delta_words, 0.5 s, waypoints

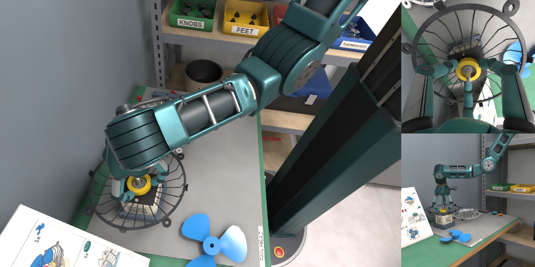R -99 459 230, 0 100 0, 57 0 -82, 46, tips 0 -31 152, 27 16 152, -27 16 152. Base. Camera 578, 6 77 63, 100 -8 0

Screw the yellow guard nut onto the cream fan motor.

R down 3 near 1 cw 2 close 15t500511496i483492493m516493494 B500500500
